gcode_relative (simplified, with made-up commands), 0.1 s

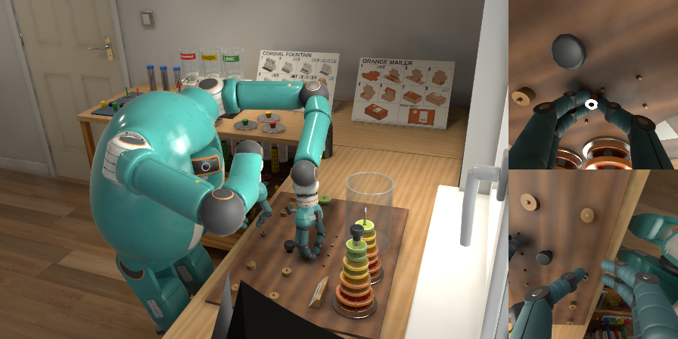R 264 -27 115, -9 16 -98, -97 -24 5, 22, tips 0 -20 145, 12 19 146, -12 19 146. L 435 -2 28, 13 -13 -98, 46 89 -6, 9, tips 0 14 145, 12 -13 146, -12 -13 147. Base. Camera 743 -1146 880, -34 83 -44, 93 35 -6

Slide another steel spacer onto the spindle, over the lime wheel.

T1 G91 G1 X0.0 Y0.0 Z0.0 A0.0 B0.0 C0.0 S21.7
T2 G91 G1 X-0.1 Y0.3 Z0.6 A0.0 B0.0 C0.0 S0.0
